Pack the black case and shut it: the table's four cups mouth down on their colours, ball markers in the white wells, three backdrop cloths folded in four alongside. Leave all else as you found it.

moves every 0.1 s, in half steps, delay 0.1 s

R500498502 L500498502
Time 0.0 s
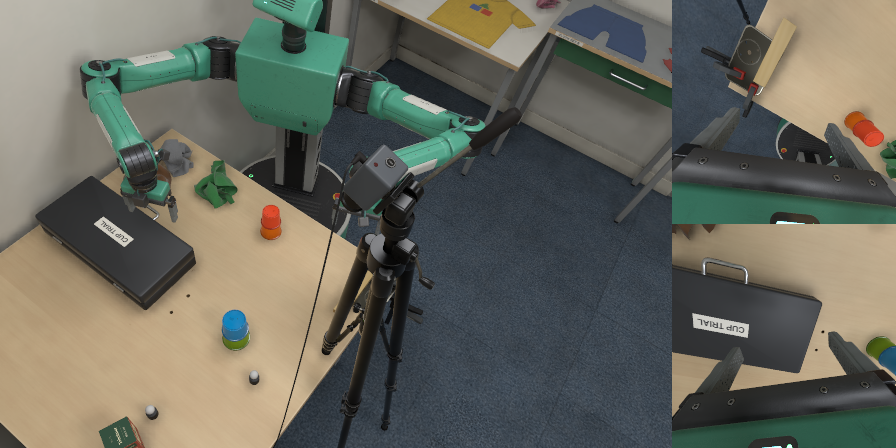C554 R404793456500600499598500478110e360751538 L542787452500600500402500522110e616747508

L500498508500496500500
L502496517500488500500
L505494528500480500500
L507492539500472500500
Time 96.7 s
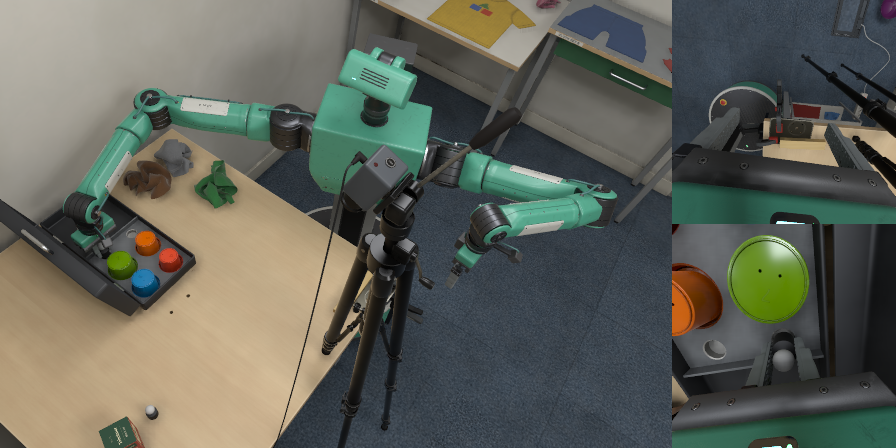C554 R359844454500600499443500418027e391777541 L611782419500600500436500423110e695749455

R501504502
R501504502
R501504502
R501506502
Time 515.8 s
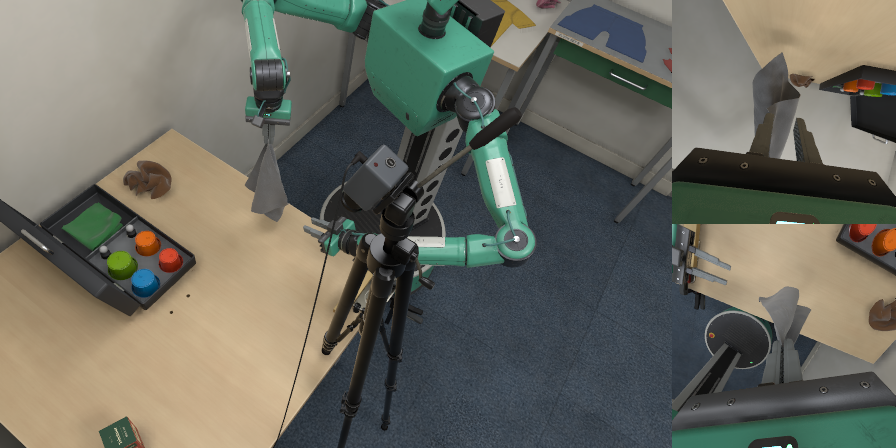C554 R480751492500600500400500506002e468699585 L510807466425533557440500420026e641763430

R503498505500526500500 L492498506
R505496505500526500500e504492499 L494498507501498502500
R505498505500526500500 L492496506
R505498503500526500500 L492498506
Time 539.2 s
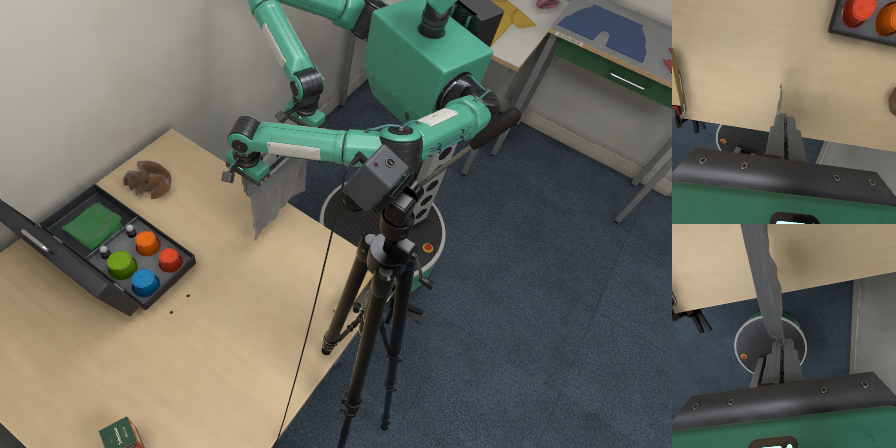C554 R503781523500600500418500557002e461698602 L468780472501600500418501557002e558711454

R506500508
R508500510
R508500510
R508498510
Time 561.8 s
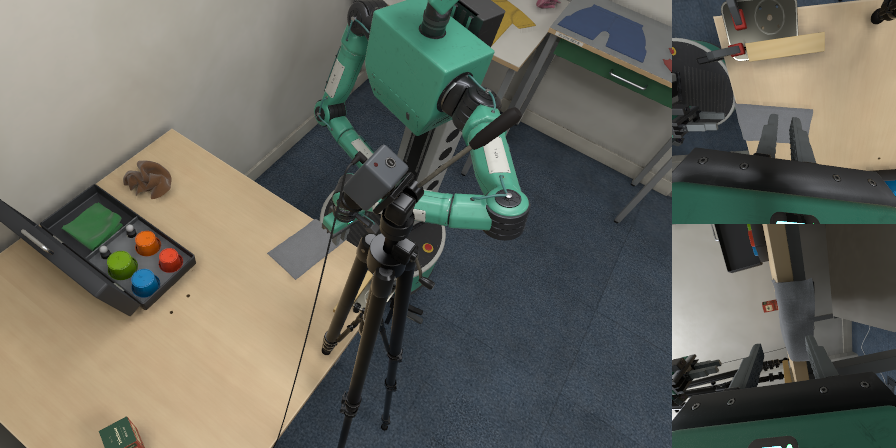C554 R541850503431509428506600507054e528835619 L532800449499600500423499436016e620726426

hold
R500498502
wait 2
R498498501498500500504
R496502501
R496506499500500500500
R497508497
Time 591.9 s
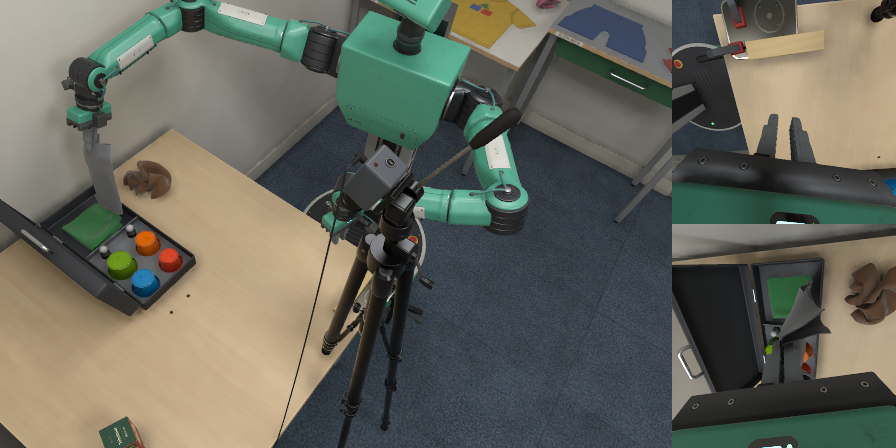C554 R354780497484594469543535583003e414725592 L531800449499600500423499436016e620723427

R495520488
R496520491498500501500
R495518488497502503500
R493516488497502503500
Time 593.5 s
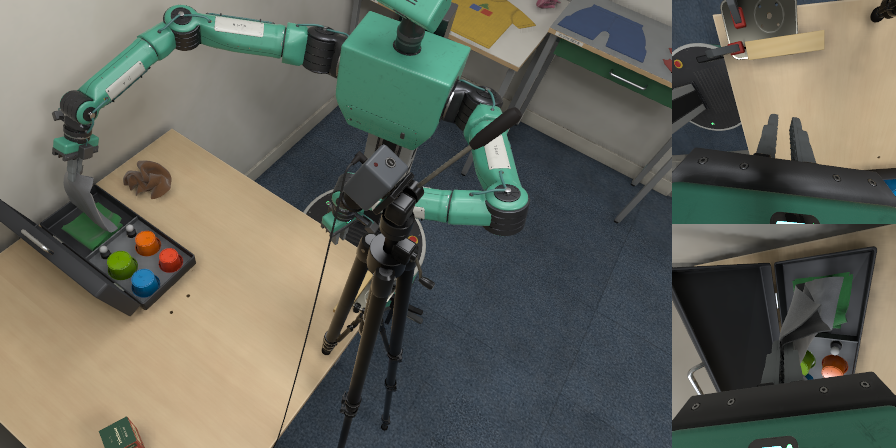C554 R343795480476589460545546576003e413729574 L531800449499600500423499436016e620723427

R489520479495504505500
R488520481495504503500
R492518484495504503500
R495512488
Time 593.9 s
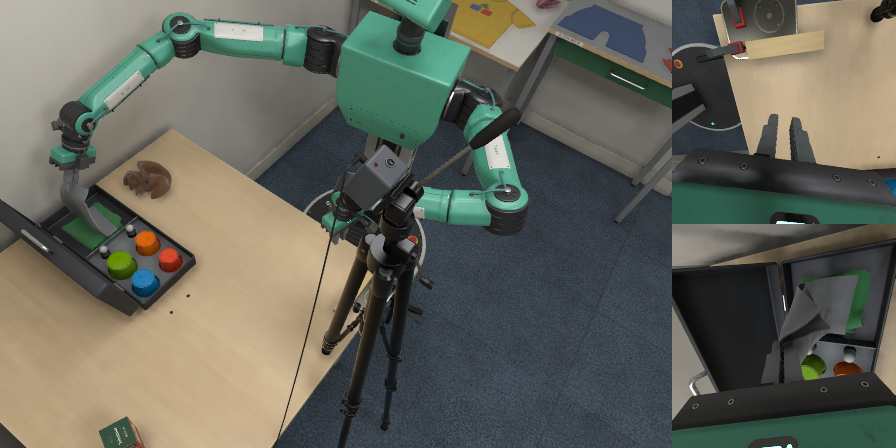C554 R339800476474587458546550573003e413732569 L531800449499600500423499436016e620723427

R497504495
hold
hold
hold
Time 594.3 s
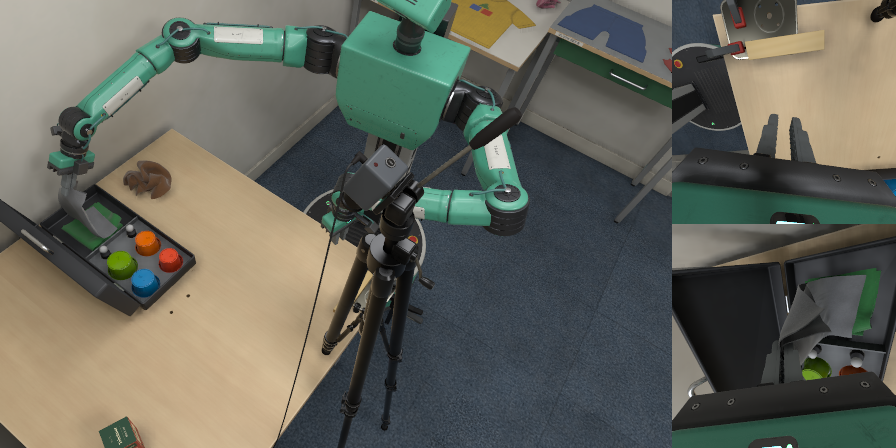C554 R338801475473586457547551572003e413733568 L531800449499600500423499436016e620723427

hold
hold
R500502498498502501500
R496508493
R493516488495504503500
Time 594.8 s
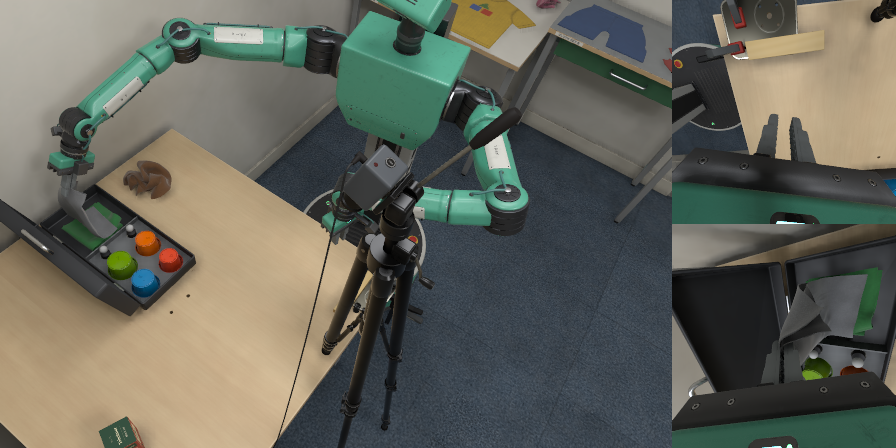C554 R338802474472586457547552572003e413734567 L531800449499600500423499436016e620723427

R490522483495506505500
R488524483495508505500
R488524483495508503500
R487522484495506503500
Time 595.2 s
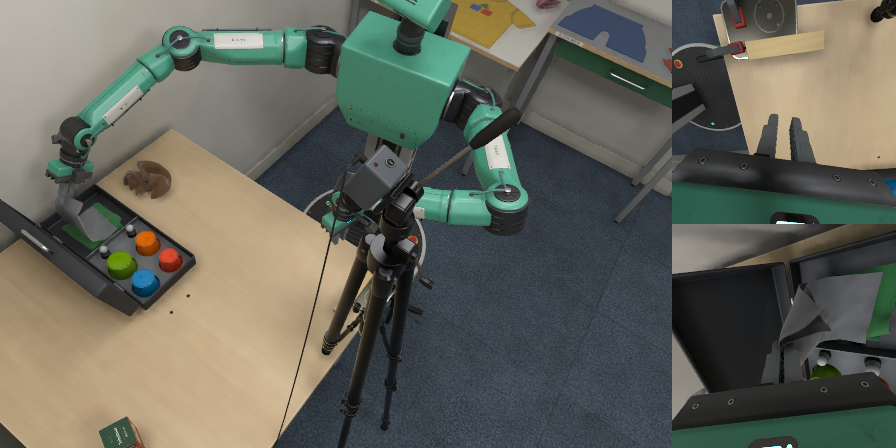C554 R335808470468583455549555567003e414737561 L531800449499600500423499436016e620723427

R489522485497504503500
R491522487497504503500
R493522488497506503500
R496522493495506503500
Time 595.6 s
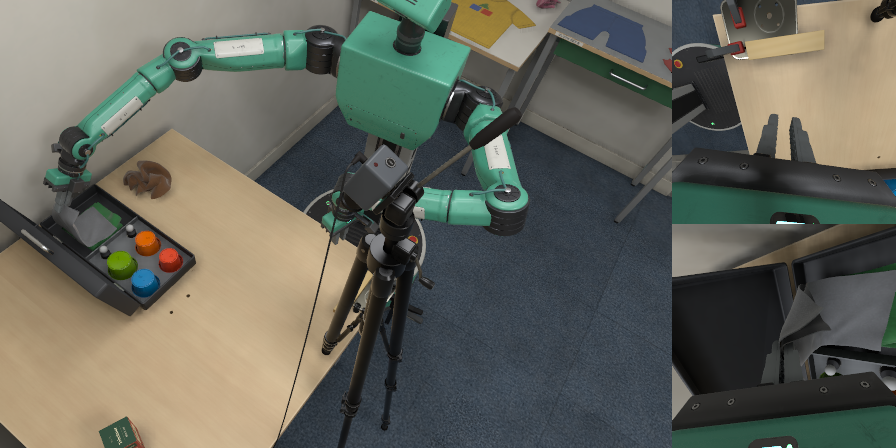C554 R332813467465582454550557564003e415742556 L531800449499600500423499436016e620723427

R499522498497504503500
R505522503497502503500
R510520509497502503500
R513520516
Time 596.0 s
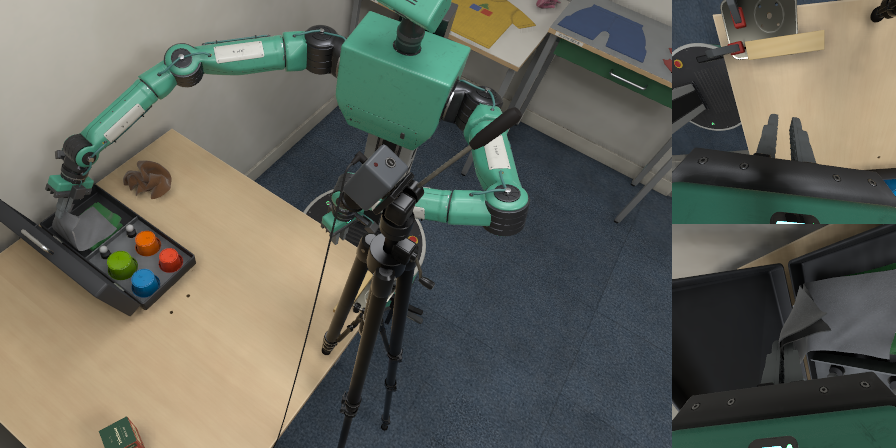C554 R332819467462580454551560562003e415744556 L531800449499600500423499436016e620723427

R514518518498502501500
R517518521
R517514521498502501500
R519514521
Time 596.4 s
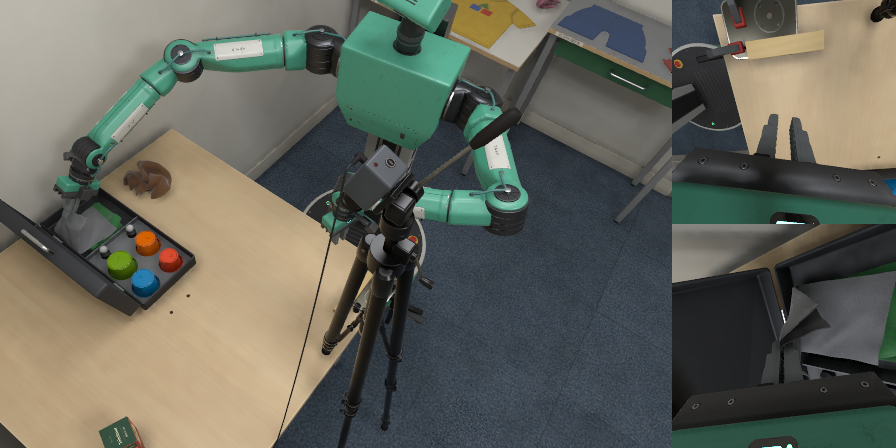C554 R334823470461579453551561561003e414744561 L531800449499600500423499436016e620723427

R521512522
R521512522500502500500
R519512523
R517512521498502501500
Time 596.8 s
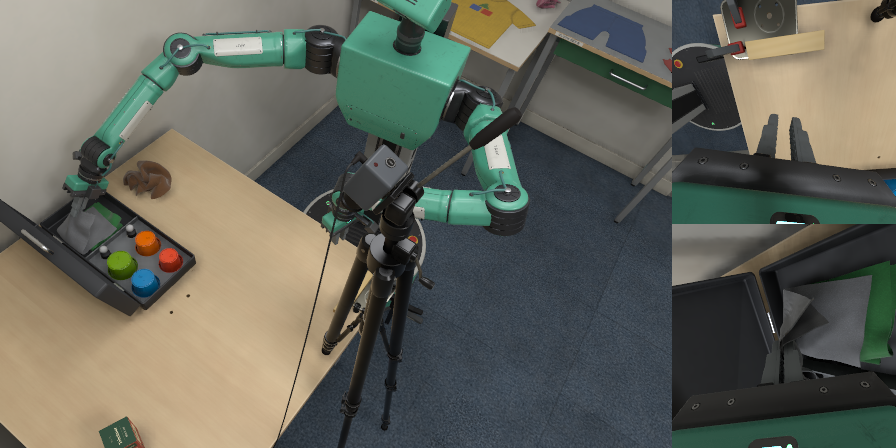C554 R338827475460579453551561560003e413742566 L531800449499600500423499436016e620723427

R518514519
R518512517
R518512517e500506515
R518512517500500502500e499512518
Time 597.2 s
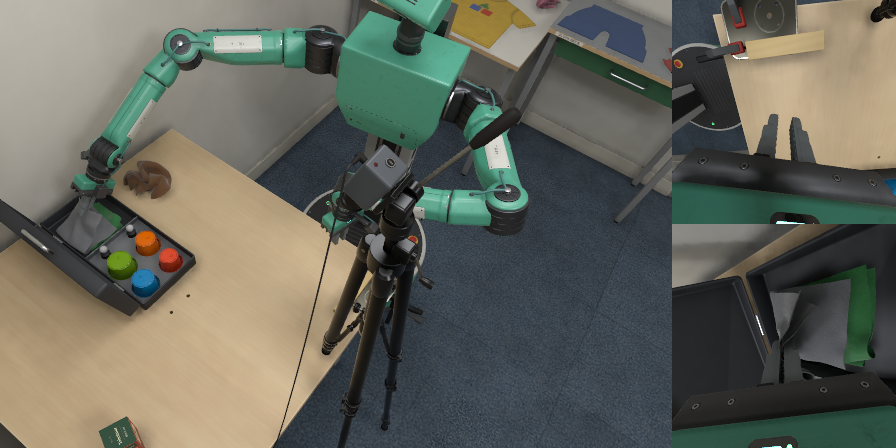C554 R341830478460578453551562559003e413742570 L531800449499600500423499436016e620723427

R518514519498500501500
R516512517
R515510516498500501500
R515510514e500510510
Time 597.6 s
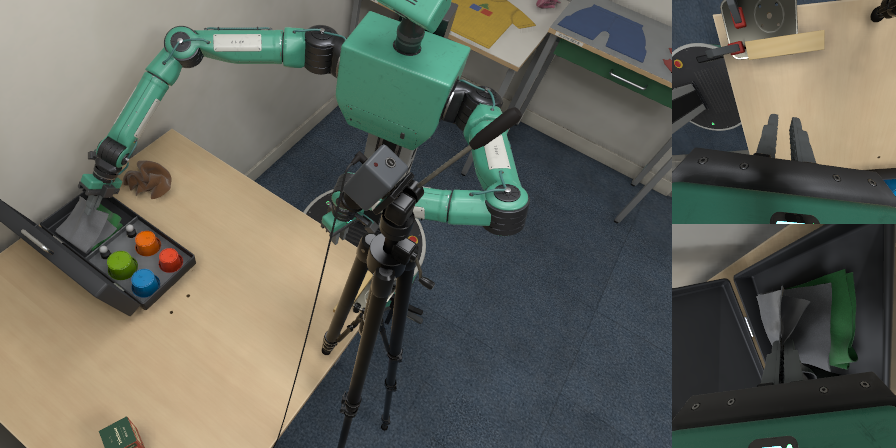C554 R344834482459577452551563558003e413743574 L531800449499600500423499436016e620723427

R514512512
R512510511500500502500
R510506511
hold
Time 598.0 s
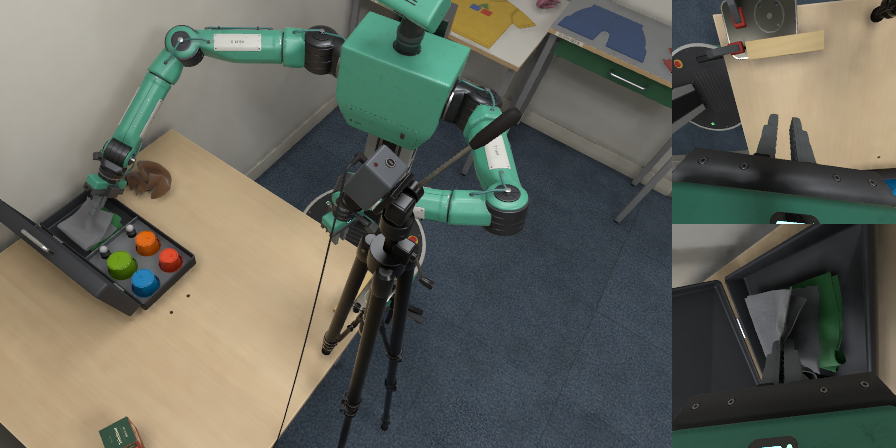C554 R345836484458577451550564558003e412744576 L531800449499600500423499436016e620723427

hold
hold
hold
hold
R504500501495500503500e501516504
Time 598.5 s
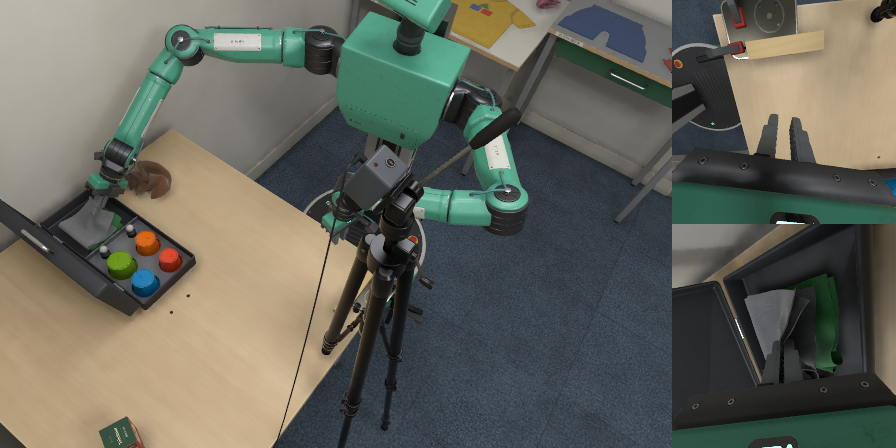C554 R346836484458577451550564558003e412744577 L531800449499600500423499436016e620723427

R504504501492500506500e502520509
R505508503491500510500
R508508502487500511500
R508510500487500511500
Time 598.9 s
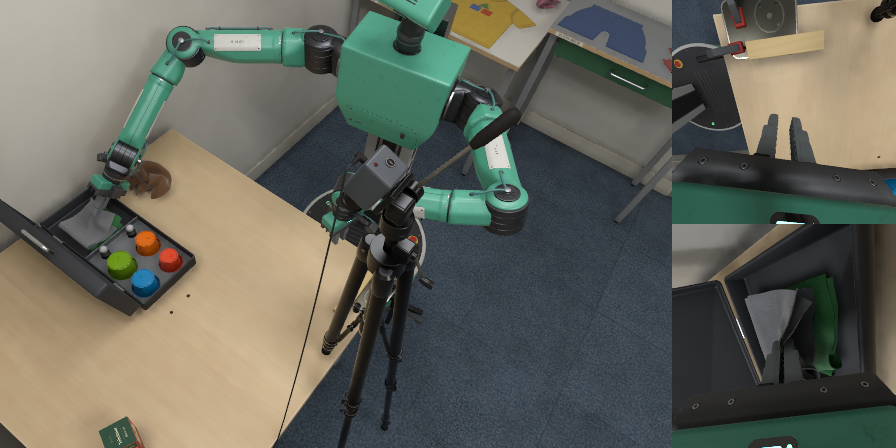C554 R346838484454571447546571554003e413747580 L531800449499600500423499436016e620723427

R506510501487500511500
R504508501489500510500
R500508502492500508500
R498508500492500506500
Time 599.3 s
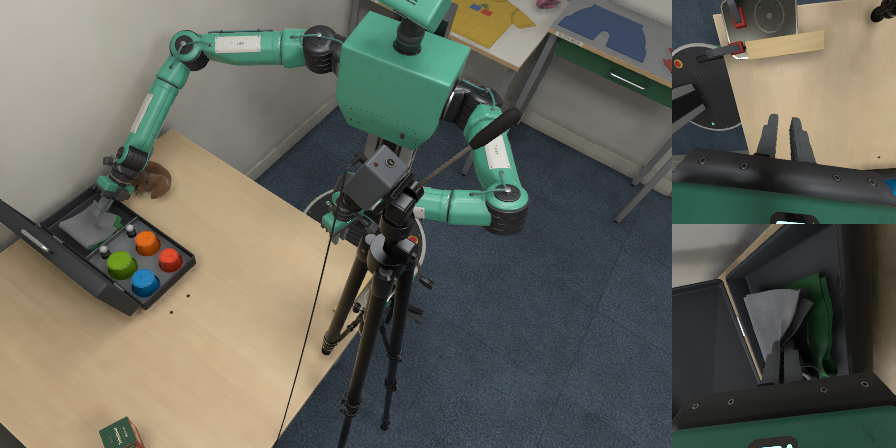C554 R346841484449564442542577548003e414755584 L531800449499600500423499436016e620723427

R498508500495500505500e507536504
R498506500495500505500
R500504502
hold
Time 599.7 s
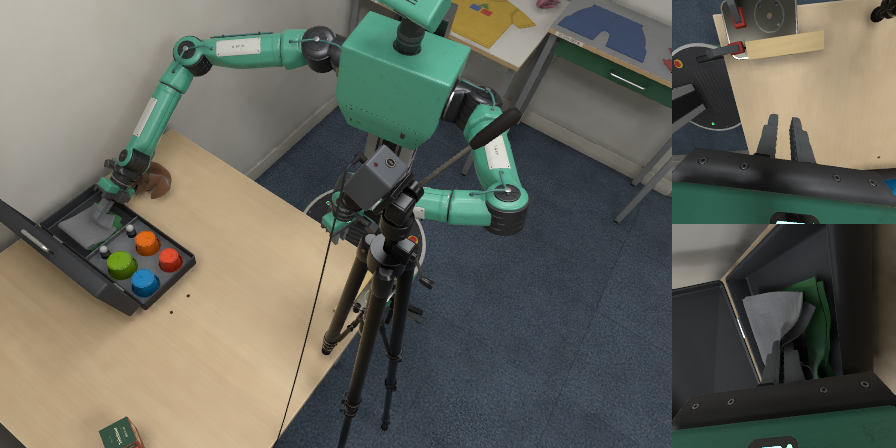C554 R345843484448560440540580545003e415760586 L531800449499600500423499436016e620723427

hold
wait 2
R504496501500500502510
R503496503500500502506e503510503
R505496503e503510503
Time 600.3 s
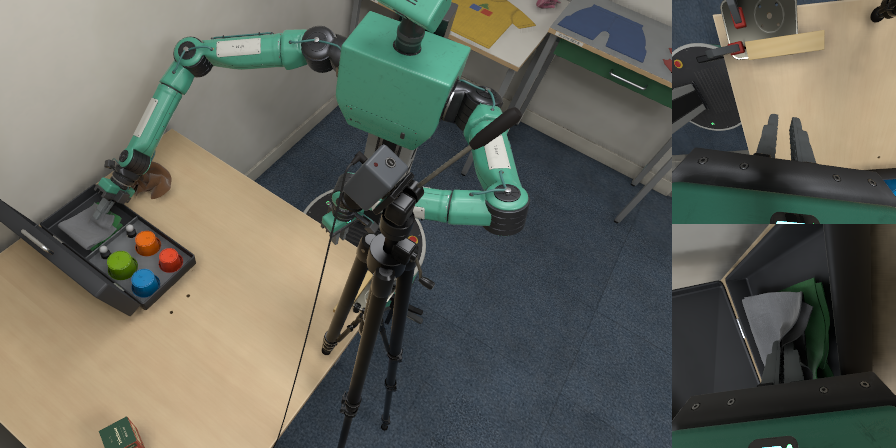C554 R346843484447560440539580545012e415761586 L531800449499600500423499436016e620723427

R505494503500500500505e501508502
R505494503e501506502
R505496505e501506502
Re502504500
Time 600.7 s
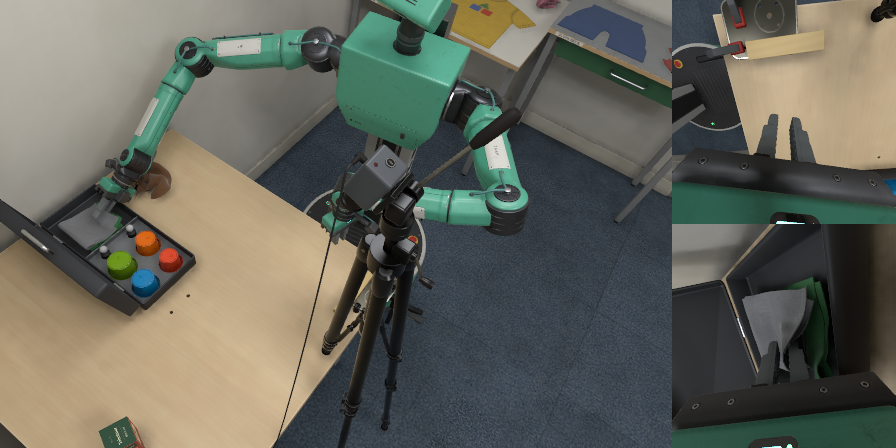C554 R346843485447560440539580545012e416762588 L531800449499600500423499436016e620723427

hold
hold
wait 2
R505494503
R507494506500500498500
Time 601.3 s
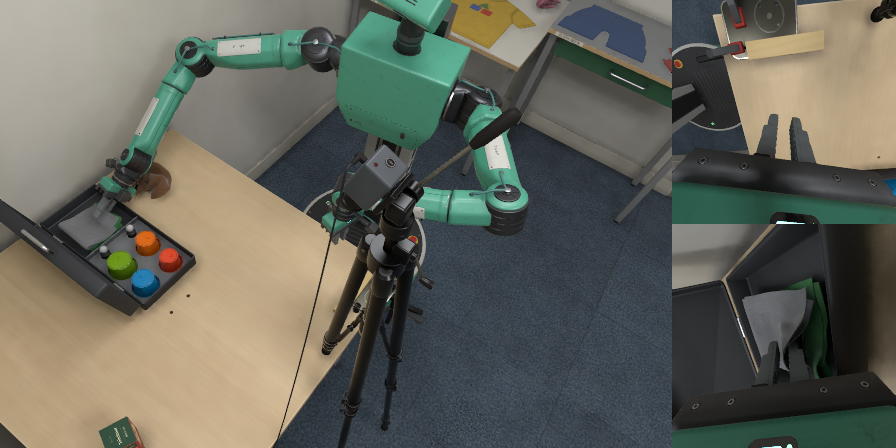C554 R346842485447560440539580545012e416762589 L531800449499600500423499436016e620723427

R510492511
R512492511502500499500e502498509
R513492514503500497500e501500511
R512490511503498497500e500496508
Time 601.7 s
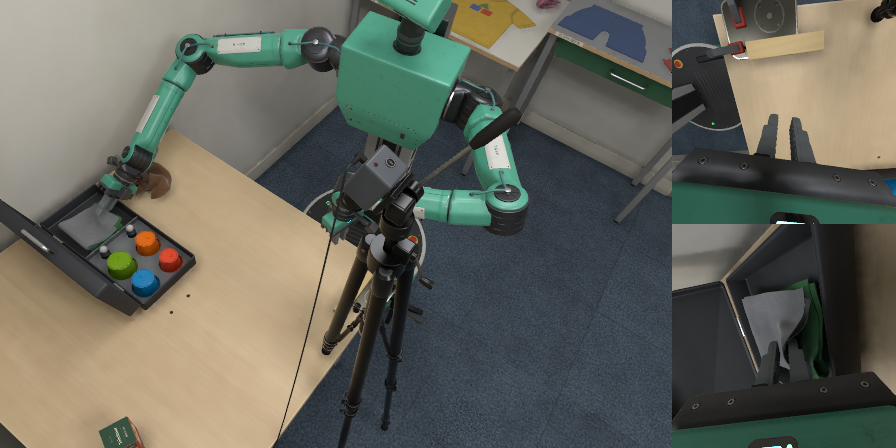C554 R348841487449562440541579546012e416761591 L531800449499600500423499436016e620723427

R511488513505498497500e498490508
R513482514507500496500e497482505
R517480515508500494500e496478507
R515478516508498492500
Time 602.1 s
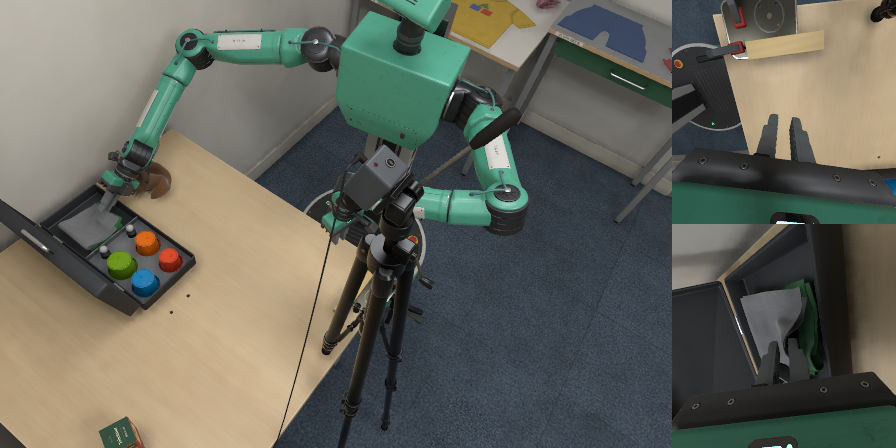C554 R350839490451566443543575550012e415757594 L531800449499600500423499436016e620723427

R515480516510498492500
R515476516510498492504
R519470521513496491500
R522460526513496489500
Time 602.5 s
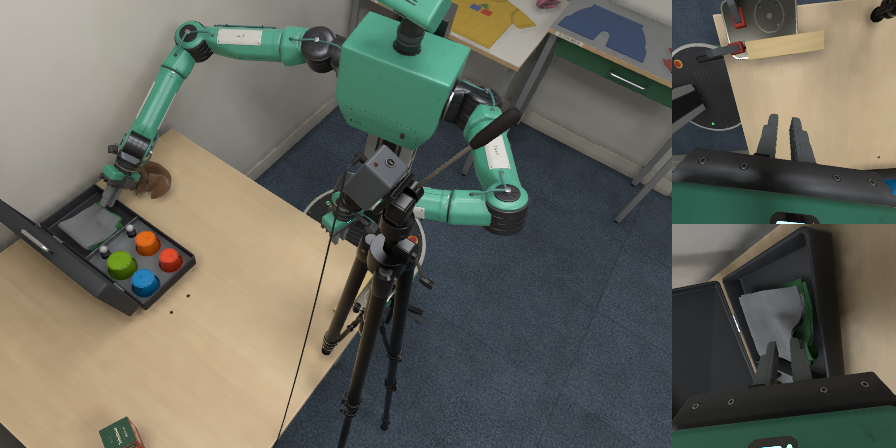C554 R353834493456573448546568556016e415752597 L531800449499600500423499436016e620723427

R524454527516494487500
R524454527516494487504
R524454527516494487500
R524454527516494487503
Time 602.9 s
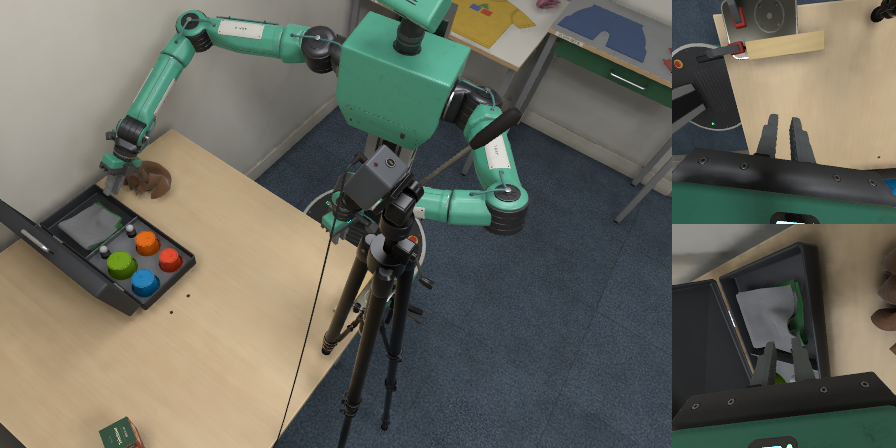C554 R358825499465582454549557565020e416747603 L531800449499600500423499436016e620723427

R524454529517494488500
R524454529517496488500
R521460524513496489500
R516470517510496492500
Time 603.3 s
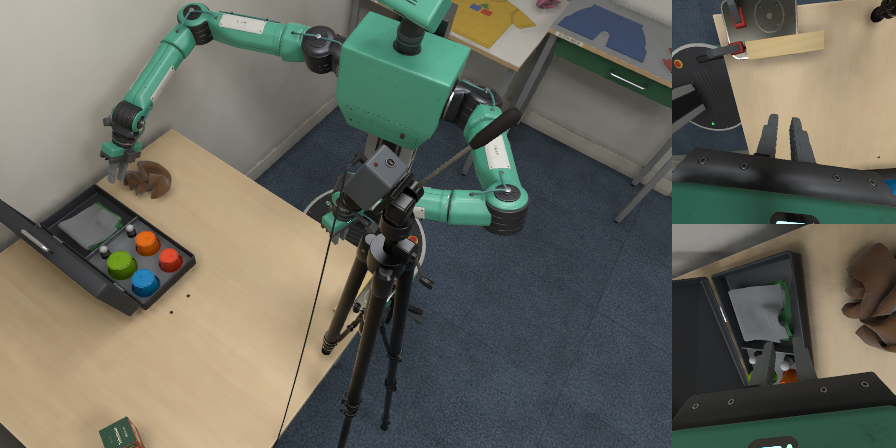C554 R362817505474589463551545573023e416744606 L531800449499600500423499436016e620723427

R508482510
R503492505502500499500
hold
hold
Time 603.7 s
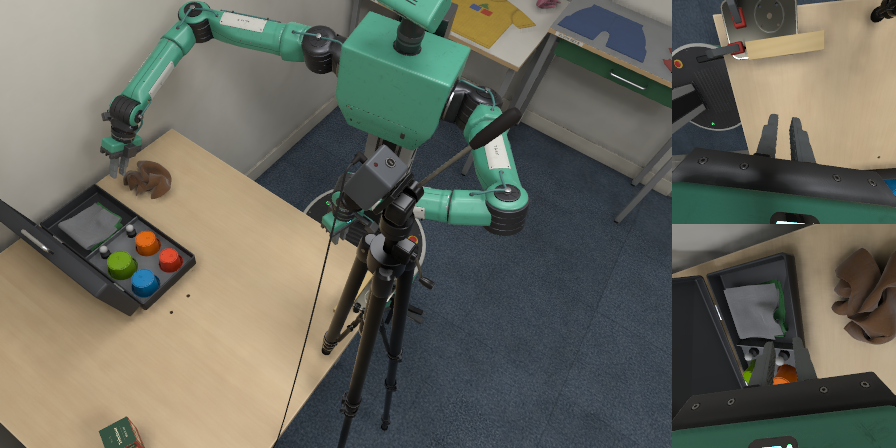C554 R363815506476591465552542575023e416743607 L531800449499600500423499436016e620723427

R508502510502506499503
R511506521505514497504
R516512533507522496500
R521516538508526492503
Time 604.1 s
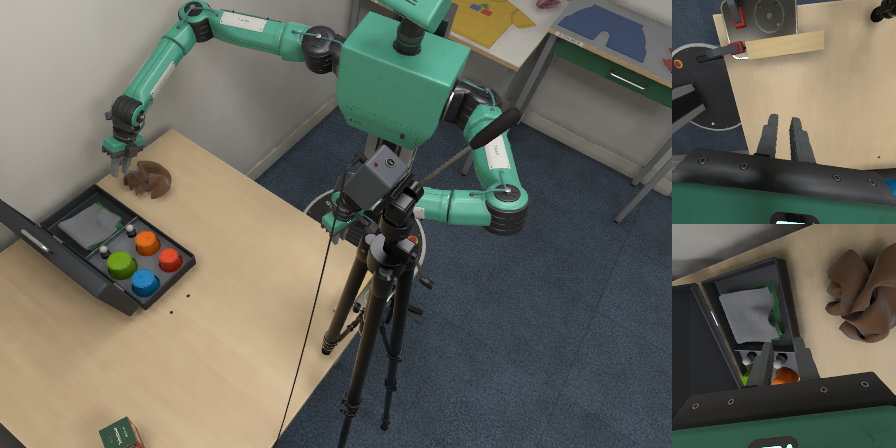C554 R364817509475592470559539571027e417743608 L531800449499600500423499436016e620723427

R523520541508528492500
R521522538510528492500
R518524533508522492500
R517524529506516493500
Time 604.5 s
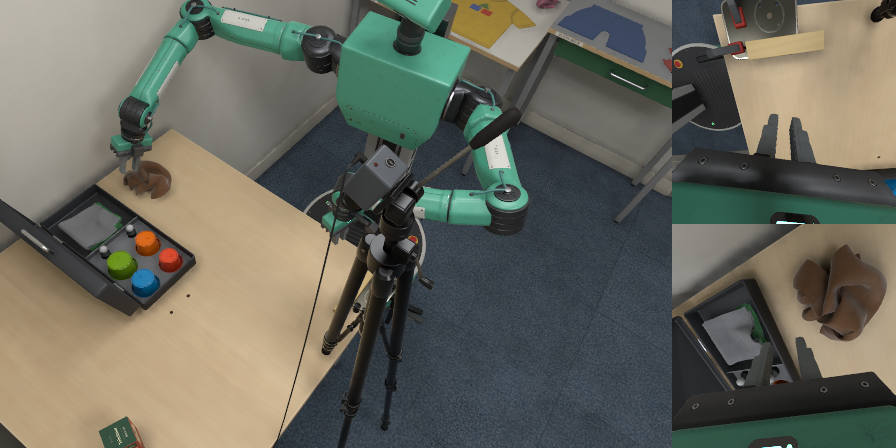C554 R368822517476595480574531560030e418743610 L531800449499600500423499436016e620723427

R514526526503514495500
R515528522503512495500
R515528522503512495500
R514528520503512495500
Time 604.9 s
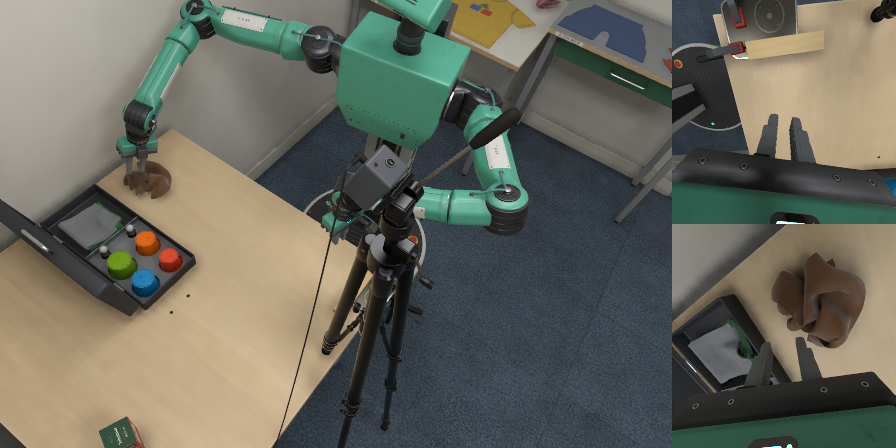C554 R371828522479597485580526554030e418743611 L531800449499600500423499436016e620723427

R513528522503514495500
R514528520503512495500
R512522517503510497500
R509516513502508499500
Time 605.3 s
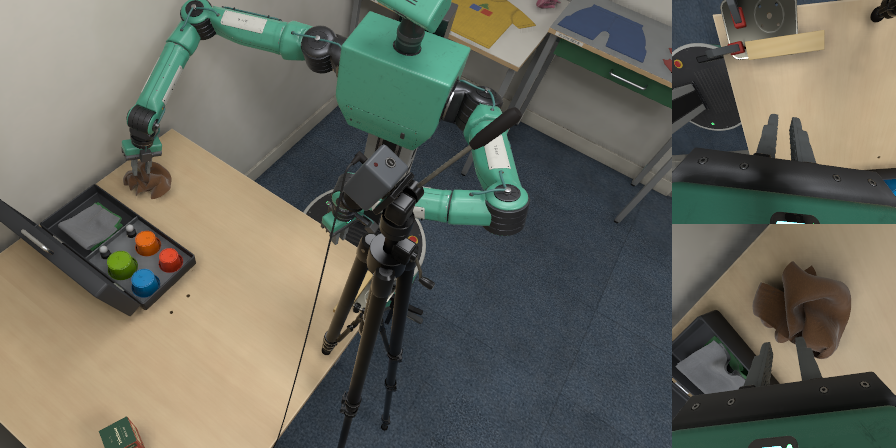C554 R373834526481598489585522547030e418744611 L531800449499600500423499436016e620723427

R506508508502504499500
hold
hold
hold
R501502502
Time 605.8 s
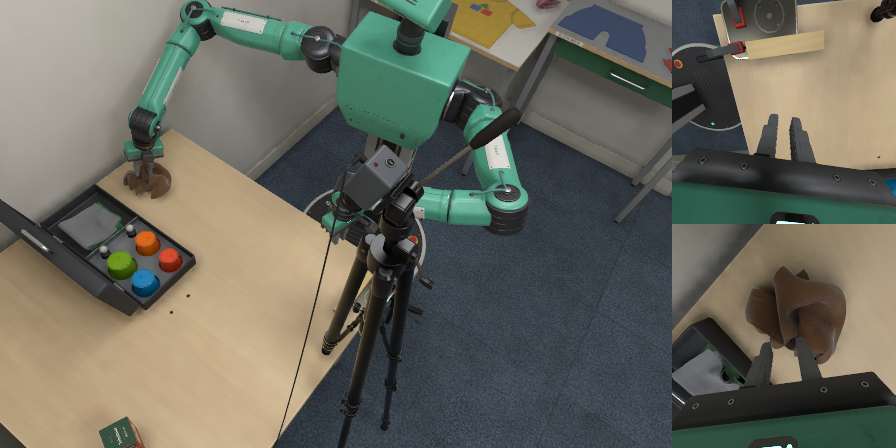C554 R374835527482598490586521546030e418744611 L531800449499600500423499436016e620723427

R500508502
R498514501
R498518501
R498520501
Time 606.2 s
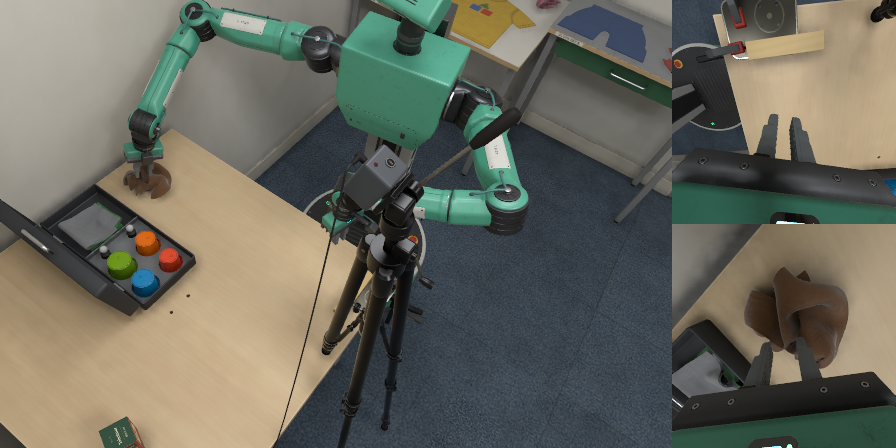C554 R373839527482598490586521546030e417745609 L531800449499600500423499436016e620723427

R498520501
R500520502
R500520502498500500497
R498516501
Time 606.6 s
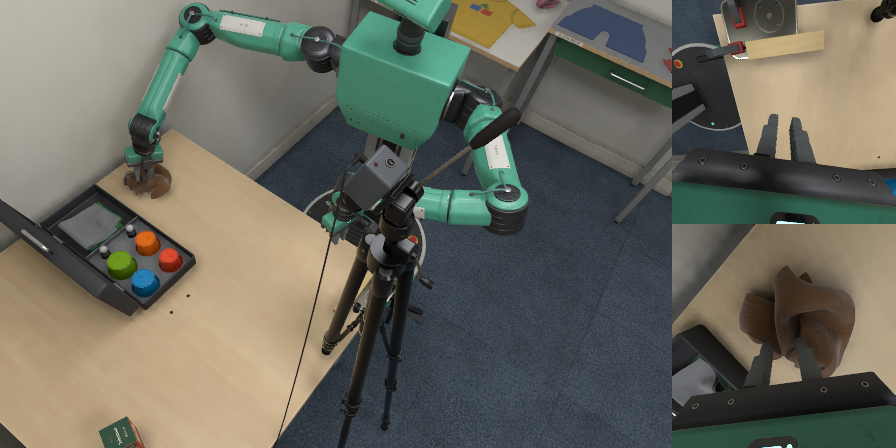C554 R372844527482598490586521546027e417746608 L531800449499600500423499436016e620723427

R498510501
R500504500
R502500500
hold
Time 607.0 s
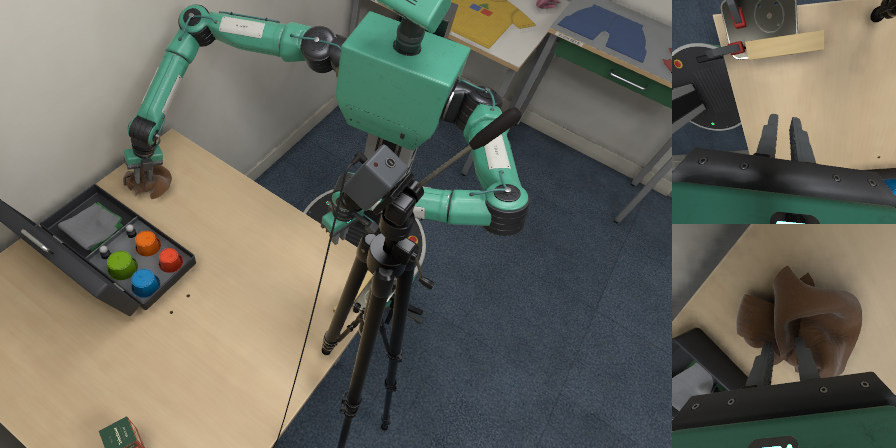C554 R371845527482598490586521546027e417747607 L531800449499600500423499436016e620723427

hold
R502498500501500502495
R502498500501500502490
R504498501500500500500
R504496501500500500494
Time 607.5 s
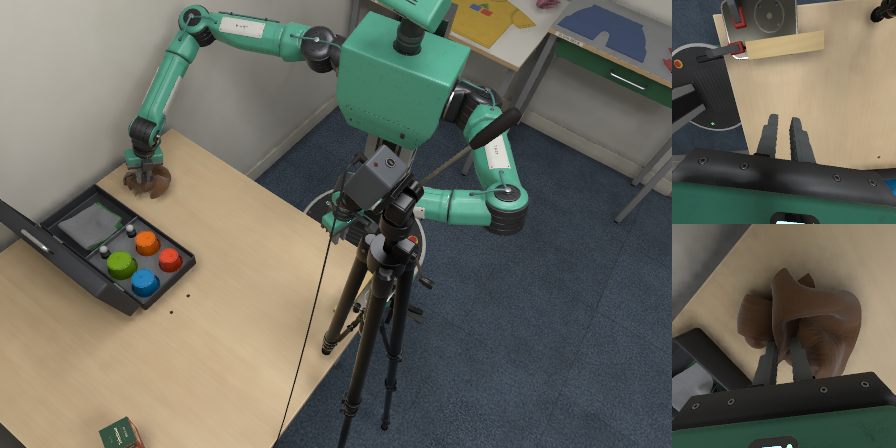C554 R371846527481598490586521546017e417747607 L531800449499600500423499436016e620723427

hold
R502496500500500500497
hold
hold
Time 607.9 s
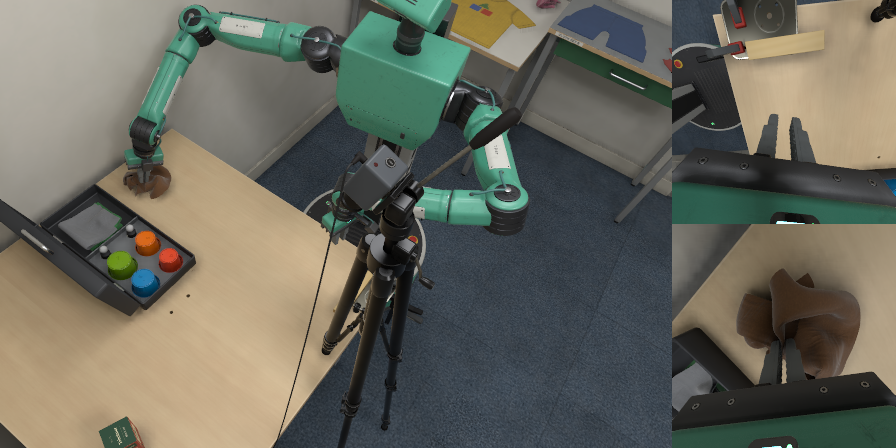C554 R372845527481598490586521546007e417747607 L531800449499600500423499436016e620723427

R502498500
hold
hold
R502496500500500500495
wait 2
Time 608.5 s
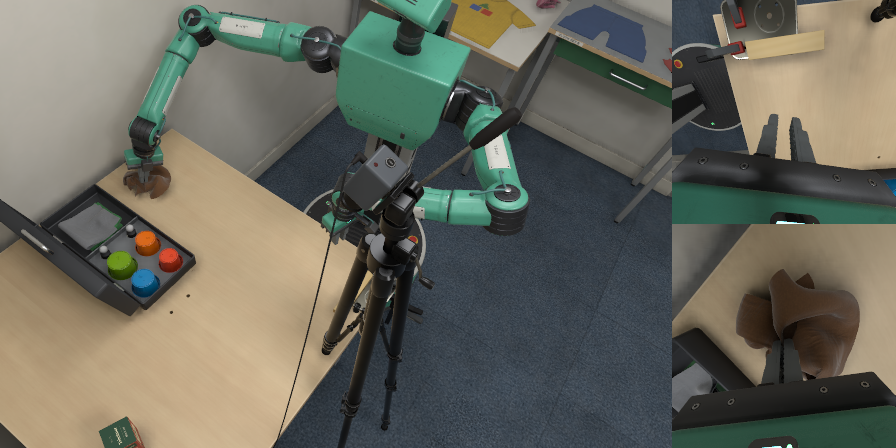C554 R371845527482598490586521546002e417747607 L531800449499600500423499436016e620723427

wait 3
R504486501500498500500
R504474499500496500500
R506458500500494500500
R506450500500492500500
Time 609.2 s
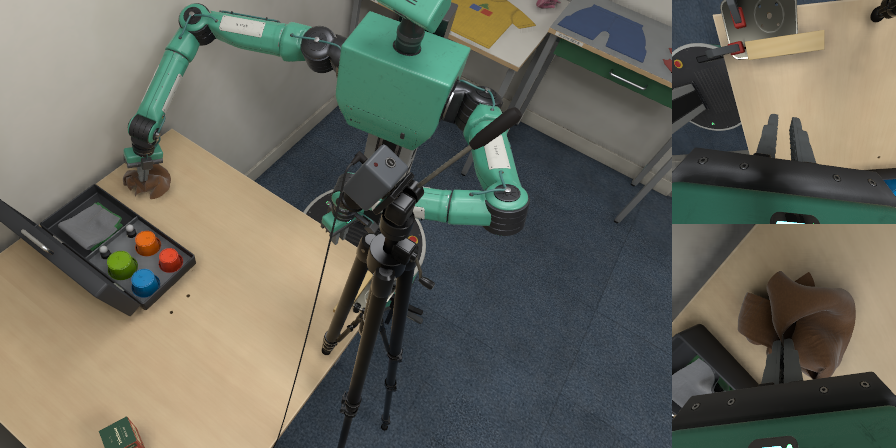C554 R372841527482598490585521548002e417746609 L531800449499600500423499436016e620723427

R507444498500492500500
R509446498500492500500
R509446498500494500500
R509446498500494500500
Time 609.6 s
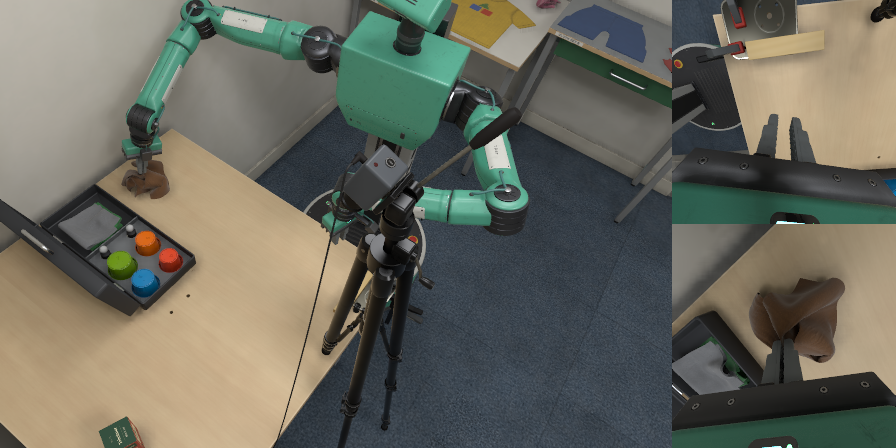C554 R373830526482598489582521553002e418743612 L531800449499600500423499436016e620723427

R509446496500494500500
R511446497500492500500
R514440495500486500500
R516434494500482500500
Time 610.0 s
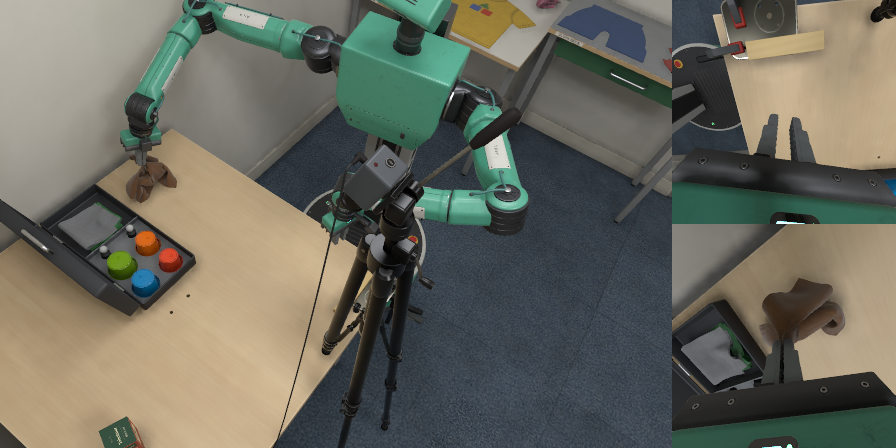C554 R375819525483598488579521558002e419740615 L531800449499600500423499436016e620723427

R518430494500480500500
R523430491500478500500
R523428491500478500500
R523430491500478500500
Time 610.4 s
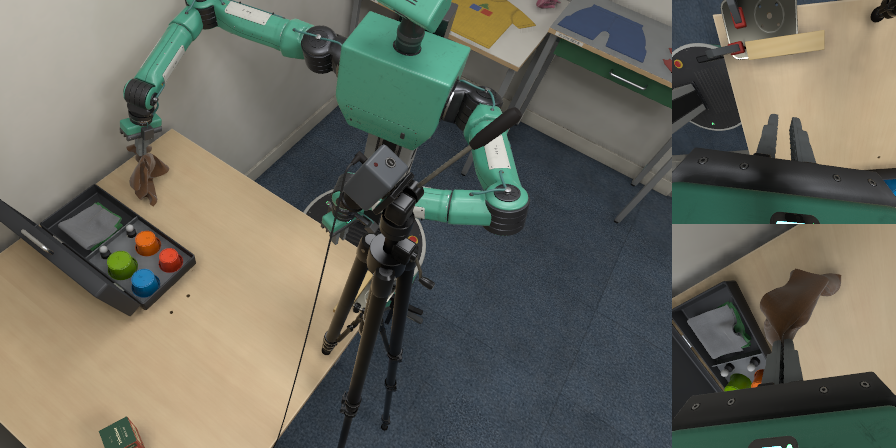C554 R379805524485598485569521569002e421738618 L531800449499600500423499436016e620723427

R525432492500478500500
R530434489500476500500
R536438486500476498500
R546440483502472499500
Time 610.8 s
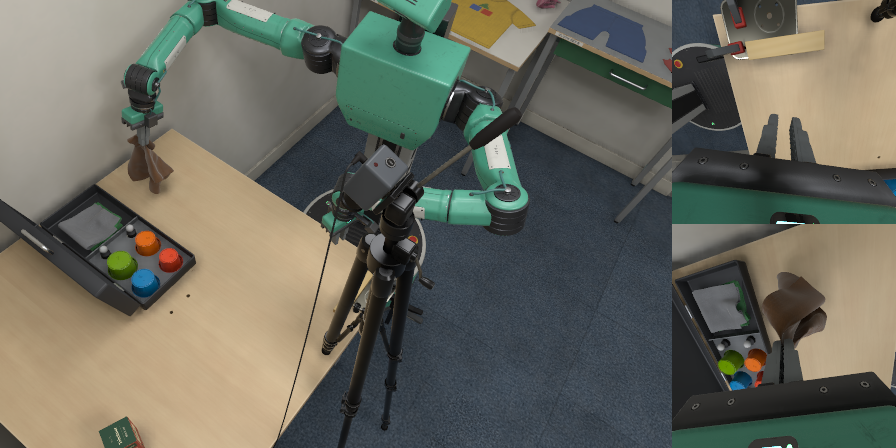C554 R385791521488598483556521580002e421737619 L531800449499600500423499436016e620723427

R559448478502468500500
R573452473502466500500
R579456472502466499500
R582456471502464499500
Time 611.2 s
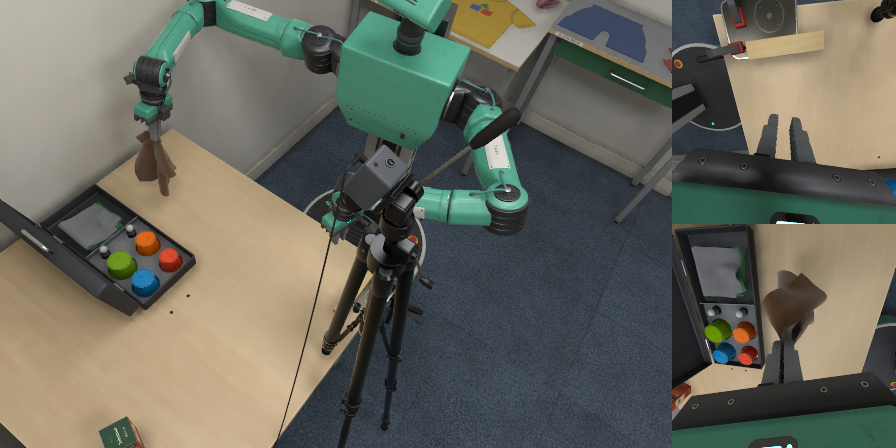C554 R398782516492598482536519591002e420737617 L531800449499600500423499436016e620723427

R582458471500464498500
R582458471500464498500e488502466
R581460473502464499500e487498462 Le496498501
R581464473502466499500
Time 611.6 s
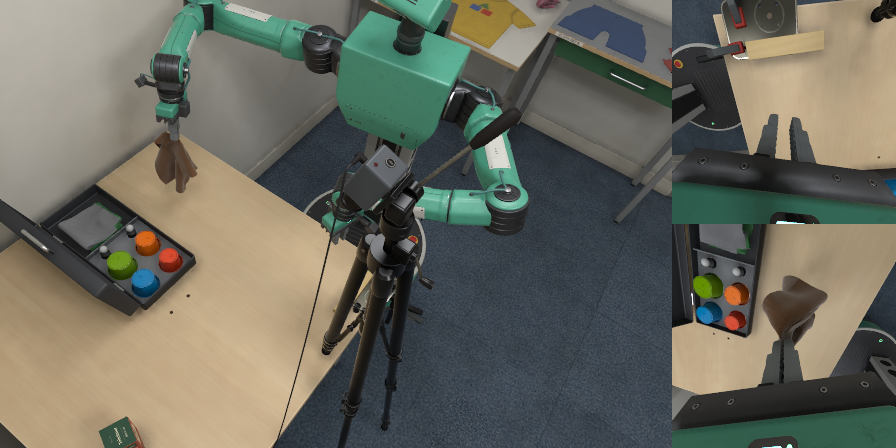C554 R415773510497598482511518598002e418738611 L531800449499600500423499436016e620722427

R583470473502468499500
R582480475504470499500
R582486475504472501500
R582492475504472501500e485500443
